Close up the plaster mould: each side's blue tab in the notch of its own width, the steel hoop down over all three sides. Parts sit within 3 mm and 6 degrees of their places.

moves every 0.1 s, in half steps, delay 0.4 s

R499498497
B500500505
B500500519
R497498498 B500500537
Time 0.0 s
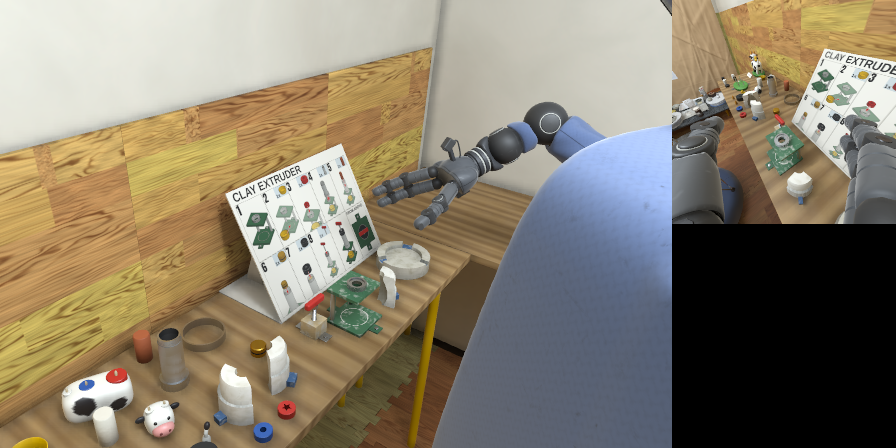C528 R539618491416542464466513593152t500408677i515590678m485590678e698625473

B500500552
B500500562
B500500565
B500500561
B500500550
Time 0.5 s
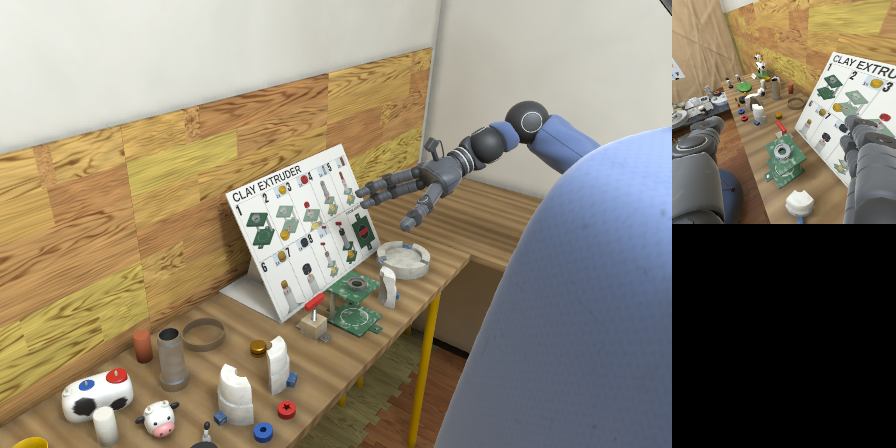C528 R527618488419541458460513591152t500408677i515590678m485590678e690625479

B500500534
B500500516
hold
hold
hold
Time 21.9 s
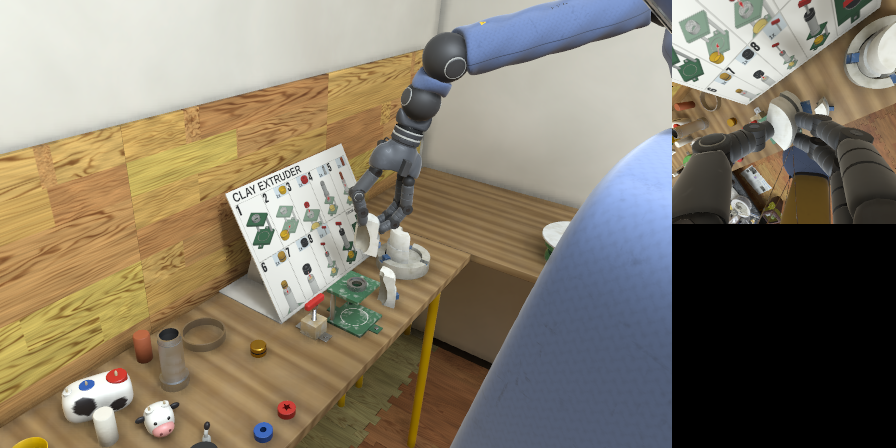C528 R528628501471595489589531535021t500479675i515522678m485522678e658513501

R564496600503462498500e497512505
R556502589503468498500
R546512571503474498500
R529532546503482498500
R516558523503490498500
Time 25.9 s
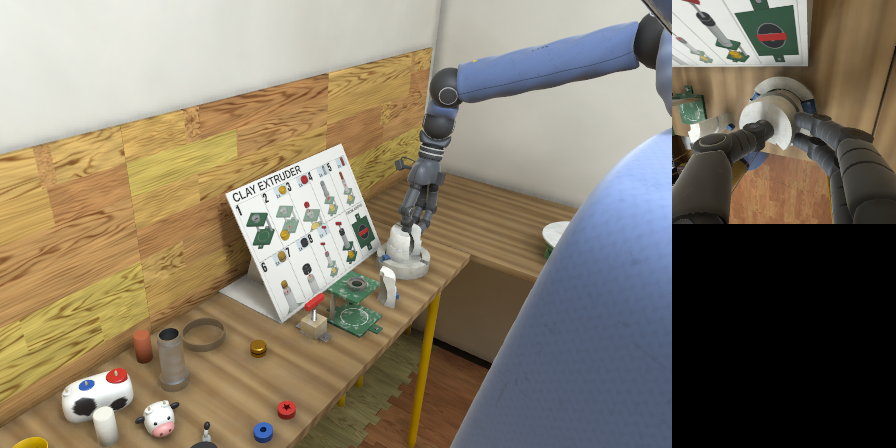C528 R555656541483596479559527576021t500478676i515522678m485522678e658531507

hold
Rt500508498i500492498m500493498
R499494498t500501500i500499500m500499500
Rt500499500i500502500m500501500
R500492497t500499500m500502500
R500482497
R500468497t500501499m500499499
R499450496502500499500t500494500i500505500m500504500
R497442493507502499500t500493500m500505500
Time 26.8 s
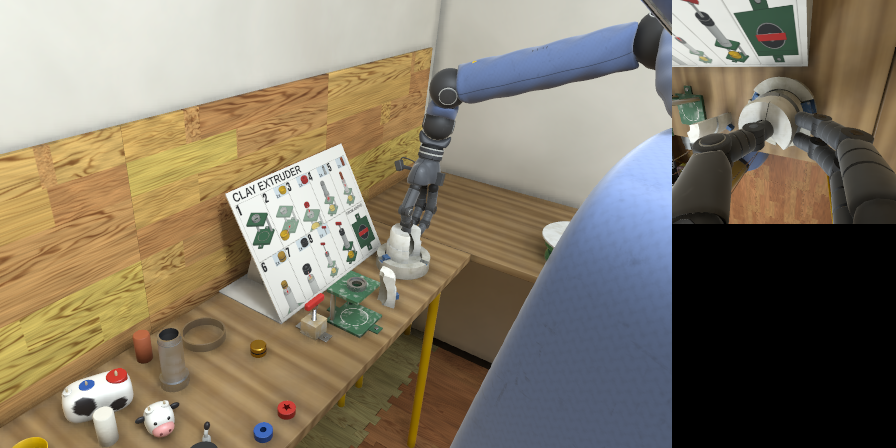C528 R555656541483596479559527576025t500477676i515523678m485524678e658531507

R493456482516506500500
R492478471527512502500i500502500m500503500e541508490
R489492458534520504500t500499500e549524491
R483496447538524506500i500501500e541522493
R479498442532526508500e522512495
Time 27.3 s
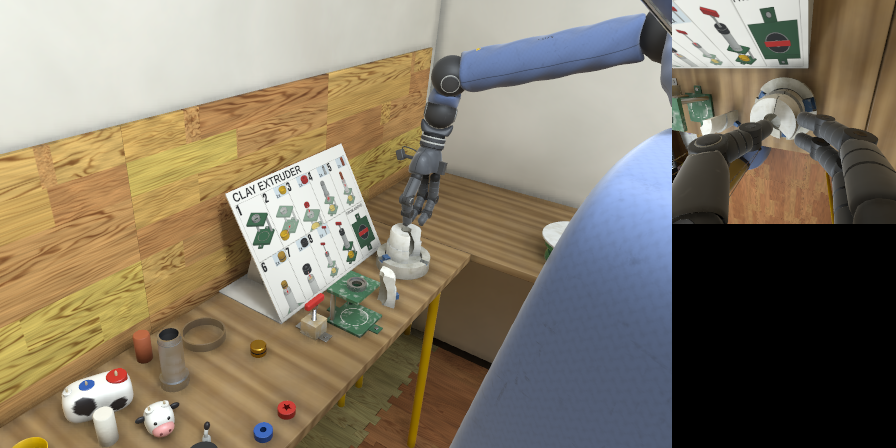C528 R554646541483597483560524577034t500471676i515528678m485527678e662526505

R477496439525526508500
R478496441515524509500
R478498441507524509500
R479500442500524510500
R479500442497522510500
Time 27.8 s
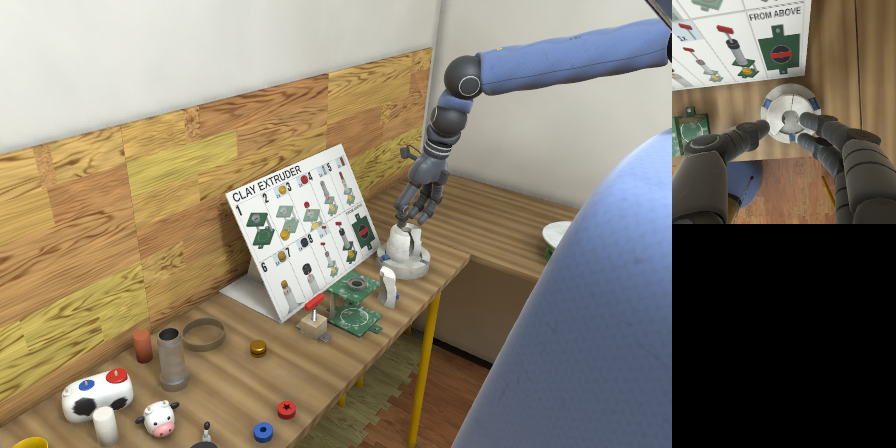C528 R550645530479597515573506568037t500470676i515529678m485530678e670529503

R478502443496522511500
R478508443493522511500e489508506
R479512442489520512500e494512505
R479514442487520513500e499518506
R480514447486520514500e507526505
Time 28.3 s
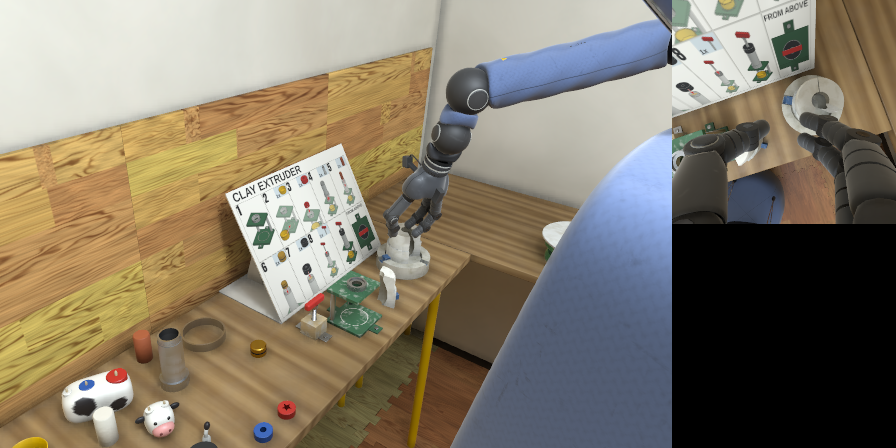C528 R546645517476594523585509552037t500470676i515529678m485530678e667529504

R483514450483518514500e512528503
R483514457484514512500
R488512466489510512500
R493508478493506508500
R497504487495502504500
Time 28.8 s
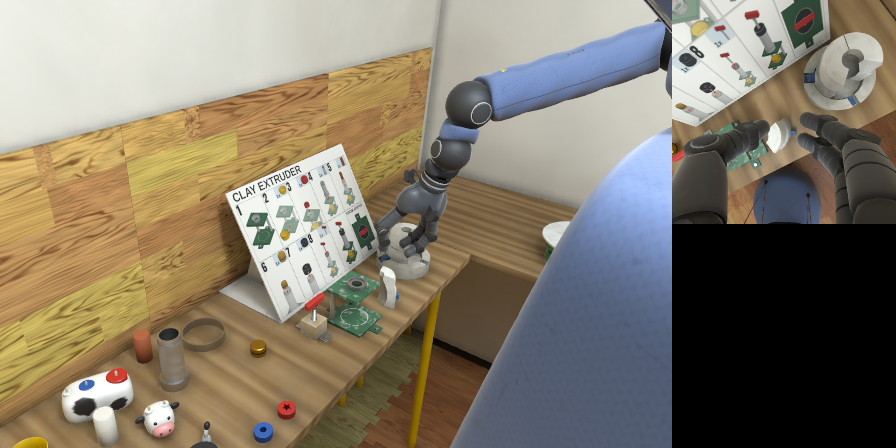C528 R540648502470593520592522533037t500470676i515529678m485530678e664532506

hold
hold
hold
hold
hold
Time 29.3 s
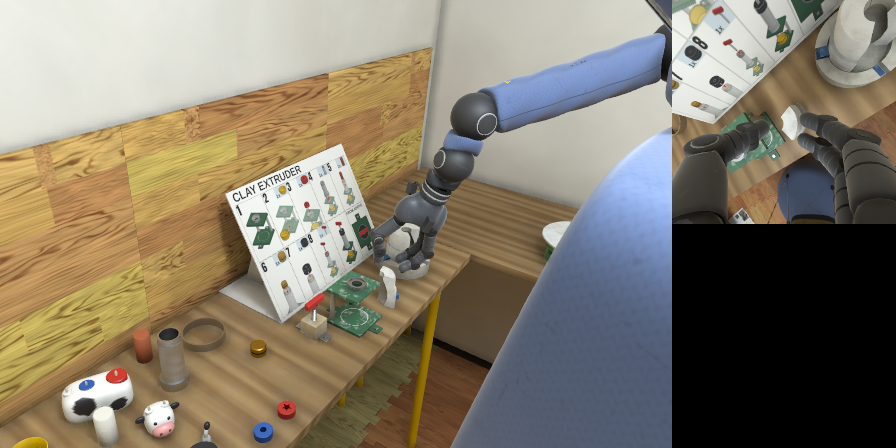C528 R537652495464592514592532523037t500470676i515529678m485530678e666537507

R499506498
R500516500501500502500
R502528499
R502534499
R500534497
R499528496t500503500i500496500m500496500e500516503
R500520497501502502500t500511500i500489500m500488500
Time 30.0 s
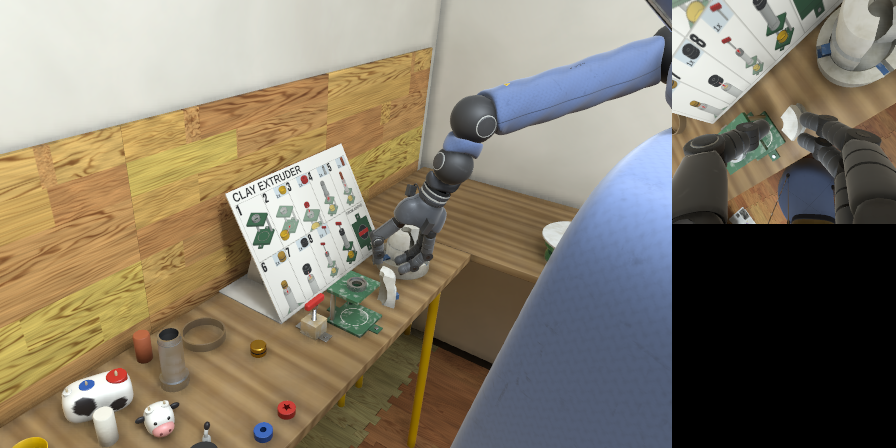C528 R537654495464592514592533523037t500470676i515529678m485530678e666539507

R499510498t500511500i500489500
R500504497t500502500i500499500m500499500
R499502498t500506497i500497498m500496498
Rt500514494i500492496m500490496
Rt500517493i500489496m500488496
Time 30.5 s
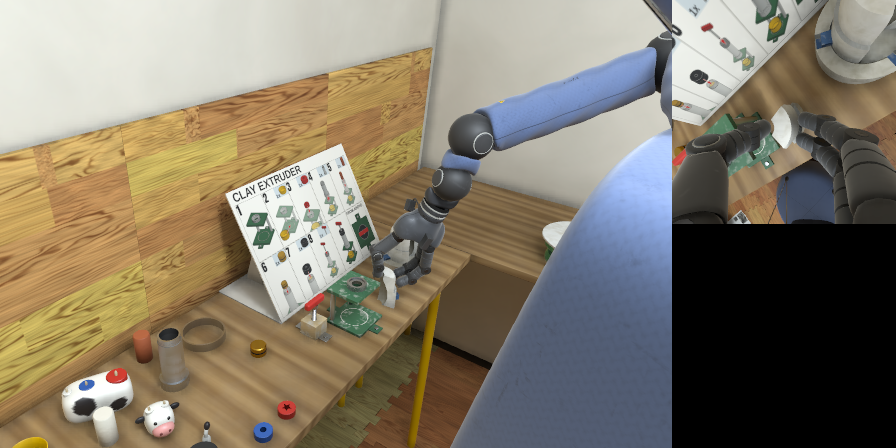C528 R537662495463592515592533523025t500476676i515523678m485523678e665543508

Rt500518493i500488496m500486495
hold
R500498497
R500488497m500486496
R500472500500502500500
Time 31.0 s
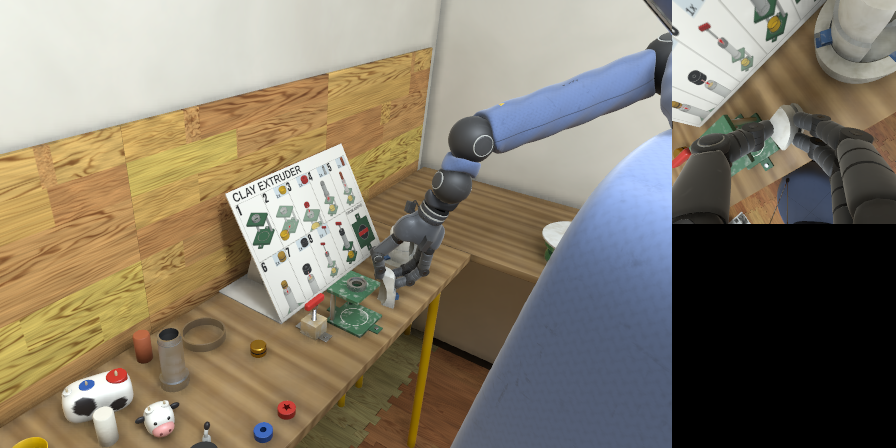C528 R537663495463592515592533523021t500477676i515520677m485522677e665543508

R503440507500508500500
R512410518500518500500e522452483
R526394538502534499500e521440478
R537392555500550497500e518440478
R543398573501564494500e509442483
R549408584501572494500e495440484
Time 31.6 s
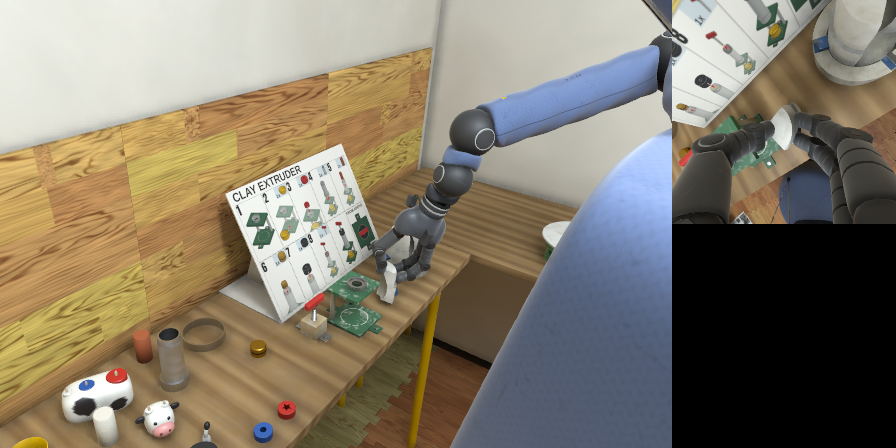C528 R538655497464592516592533519021t500479675i515521677m485523678e668537506

R549436587501574494500e483452491
R546466581501572494500e472470500
R540498566501560494500e469488507
R529522549502544496500t500515494i500487495m500484494e473506511
R518550529502526496500e477522516
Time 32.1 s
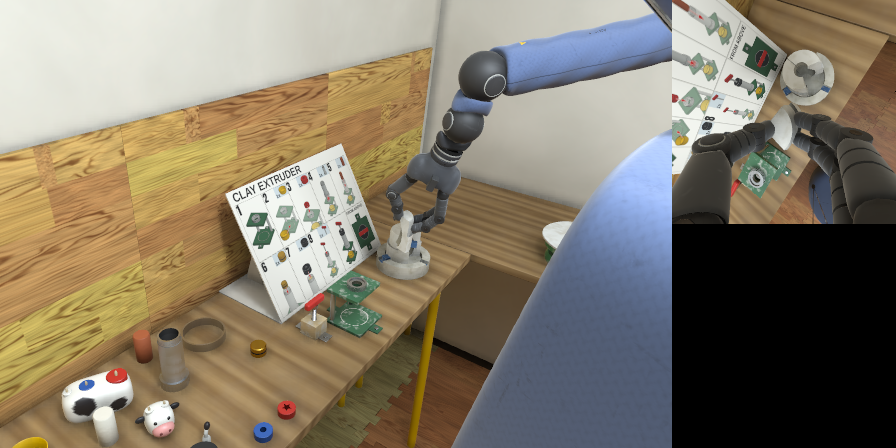C528 R549630515478593531591531471021t500479675i515521677m485523678e669522501

R507572512502512499500e478536517
R501580502e485542517
R500574497502502499500
R499550496
R499528496
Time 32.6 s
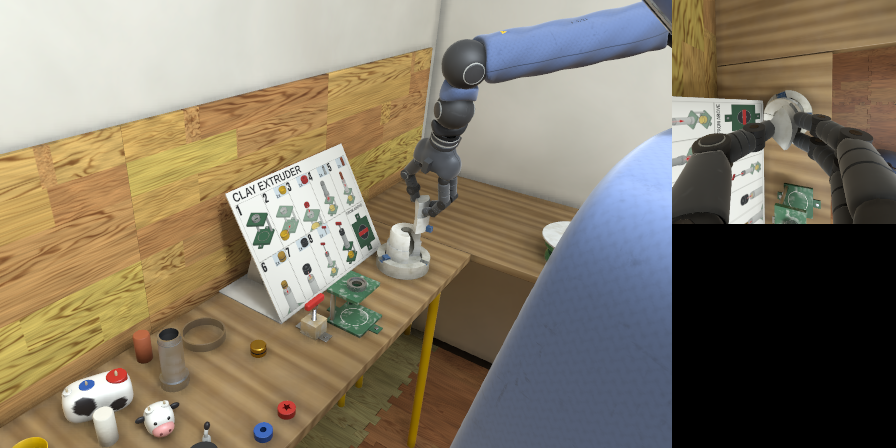C528 R557633528494593536573528438021t500479675i515521677m485523678e664522503

hold
R500500497
R500496497
hold
hold
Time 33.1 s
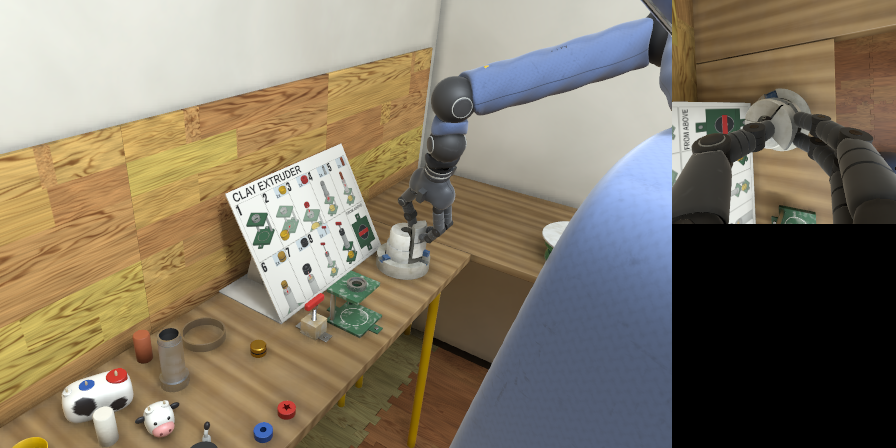C528 R558650529495593536572528437021t500479675i515521677m485523678e660530507

R497498500
R496500501497500500500
R493502503494502499500
R491502505494502499500
R489504506494502499500
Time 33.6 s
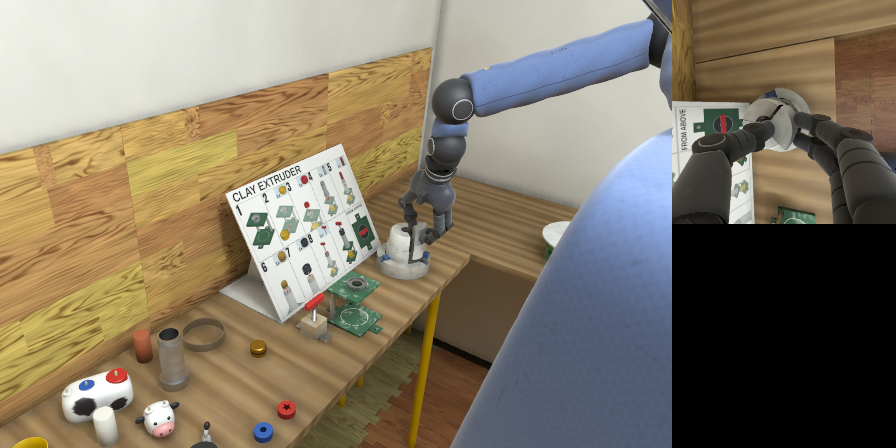C528 R558650529495593536572528437021t500479675i515521677m485523678e660530507

R493506503
R496506501
R499506498500500500500
R499504498
R500506497
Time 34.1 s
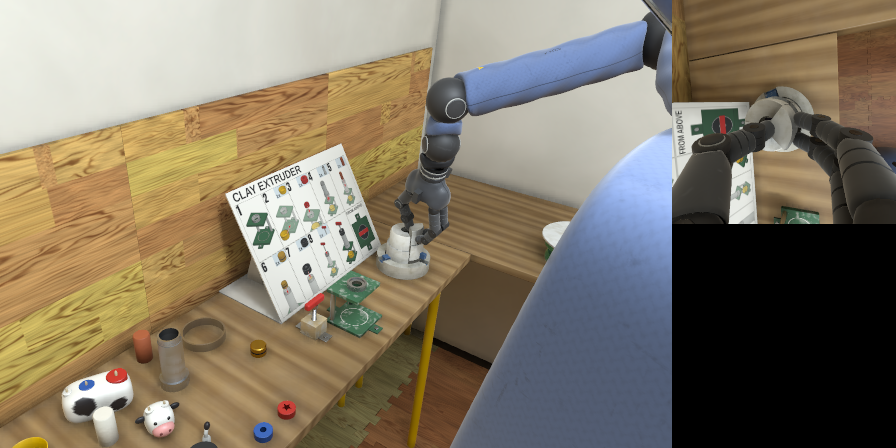C528 R556652531496595532571525435021t500479675i515521677m485523678e658531507

R500506497
R500506497
R499504498
R499504496
hold
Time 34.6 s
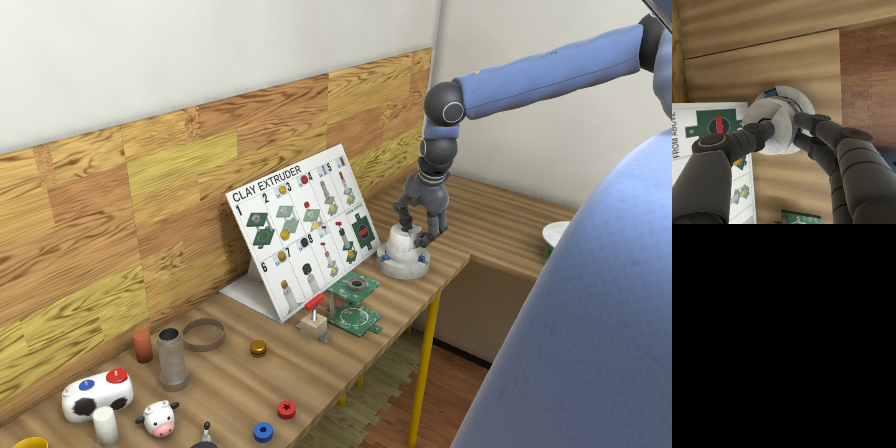C528 R556655531496595532571525434021t500479675i515521677m485523678e657533508

hold
hold
hold
hold
Rt500507498i500493498m500492497
R500496497t500501500i500499500m500499500
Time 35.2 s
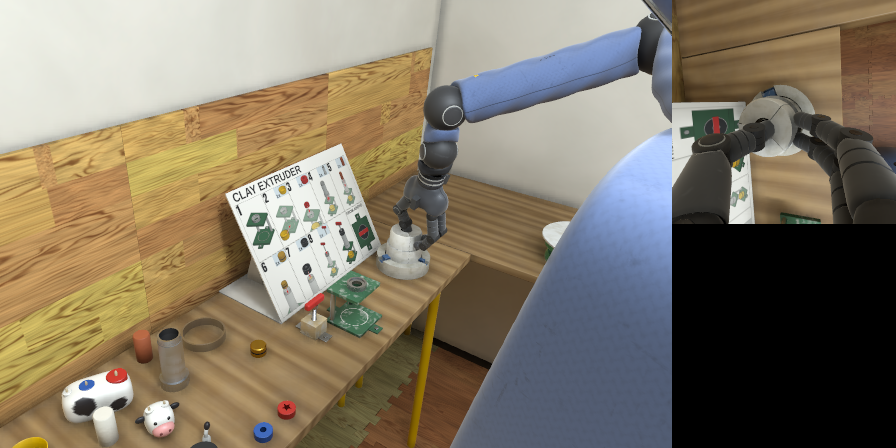C528 R556656531496595532571525434021t500478675i515521677m485523678e657533508

R500494497t500499500i500502500m500502500
R500492497m500501500
R499484496e500490497
R496468495
R484434487503494500500t500490500i500509500m500508500
R470406478504486502500t500481501i500518501m500517500
R443390461507474502500t500474501i500525501m500524500e497448487
R421386446508462504500t500473501i500527501m500526500e480442485
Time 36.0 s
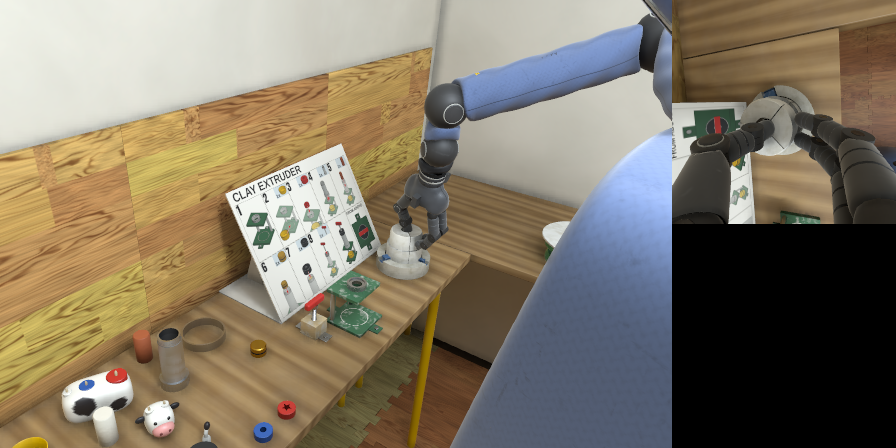C528 R556654531496595532571525435025t500477676i515523677m485525678e657532508

R400386436511454504500t500476500i500524500m500524500e466440486
R393390430512452503500e457444488
R387408426514450502500i500508499e445452492
R387436426513450500500e438464496
R389466428510450497500e426476500
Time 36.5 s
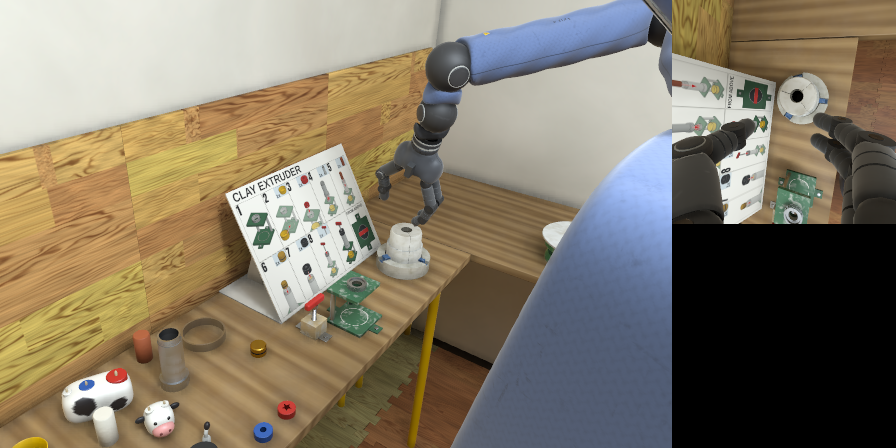C528 R539626520484592536585531457091t500442677i515556679m485556679e653517504

R389488428509450495500e417488502
R389498428511452494500e407494502
R387498426511452494500e403494498
R387498426509452493500e401494495
R387498426511452491500e397494490
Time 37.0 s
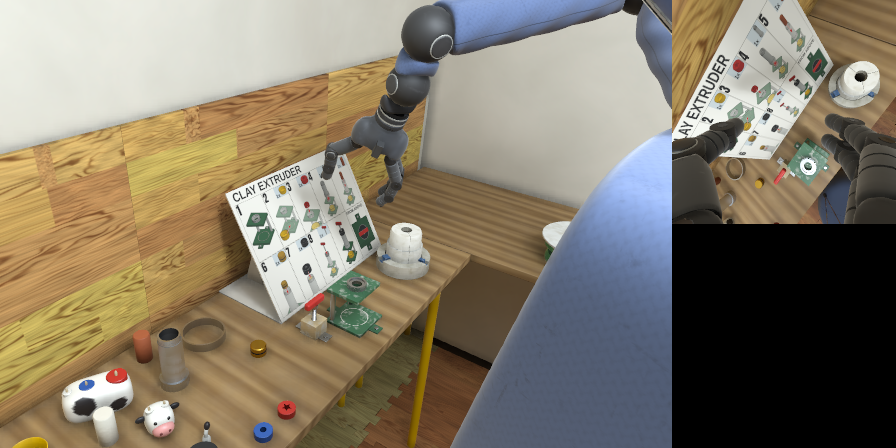C528 R513612504471589536595532498106t500435677i515563678m485563678e638507502

R386498427510452490500e394494482
R386498427507452487500e390496478
R387496429505452481500e384494470
R387498429503452478500e376494461
R387508429500452474500e369500451
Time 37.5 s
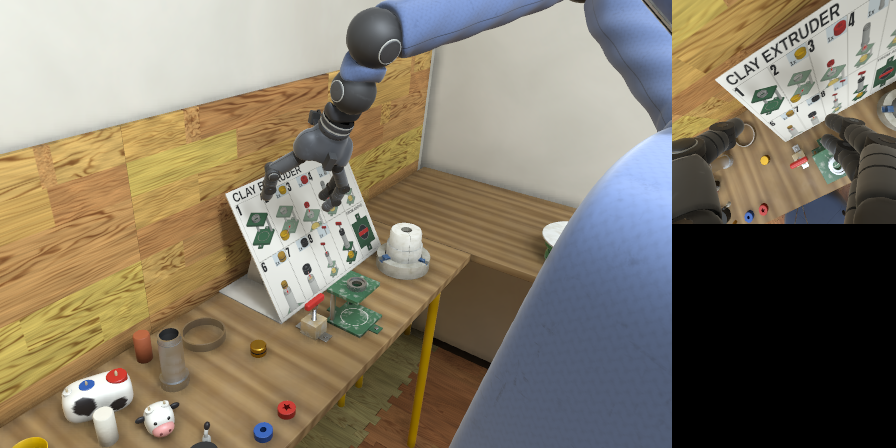C528 R480612483464589529587521545106t500435677i515564678m485563678e603502499

R391522431496454473500e362510446
R407548441493460472500
R427574456494468477500
R456594474496480485500
R479598486498490494500
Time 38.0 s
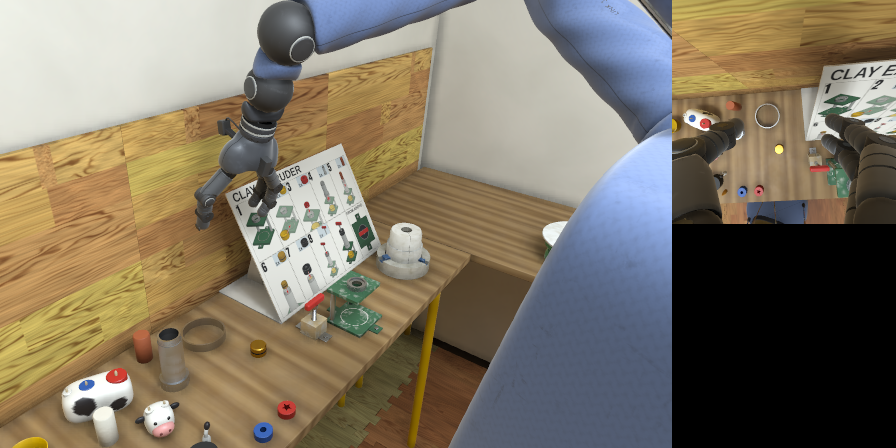C528 R450614465474595516562504578106t500435677i515564678m485564678e569500486

R495600494
R502600496500500500500
R502600496
R500598497
R500590497e481560508
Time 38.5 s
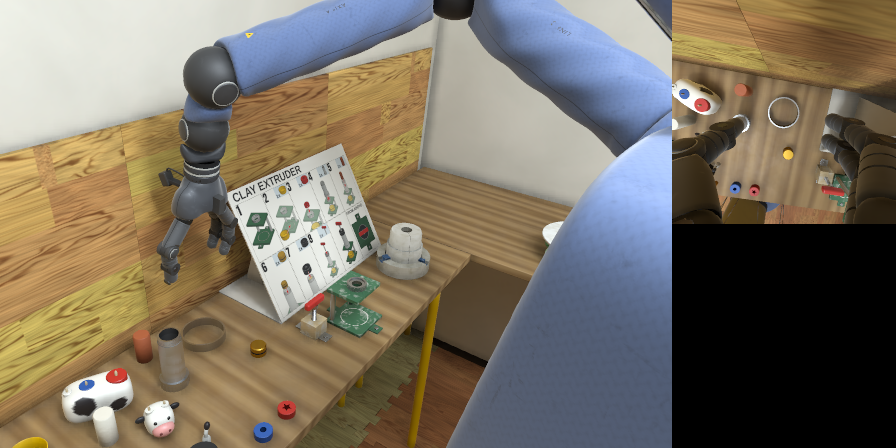C528 R439635459485599508548500588106t500435677i515564678m485563678e550510481

R500578497e484550505
R499550496
R500524497
R500508497
hold
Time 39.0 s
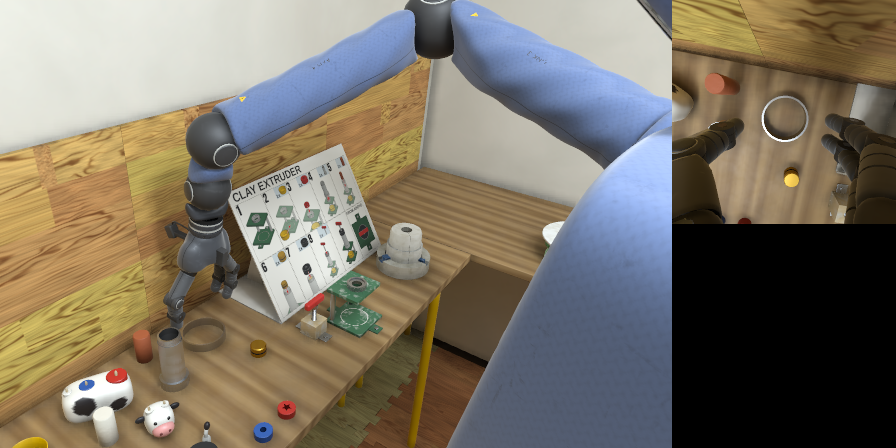C528 R439663459485599508548500588106t500435677i515564678m485563678e543529484

hold
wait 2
R500504500
R501512502
R501522502
R500526500
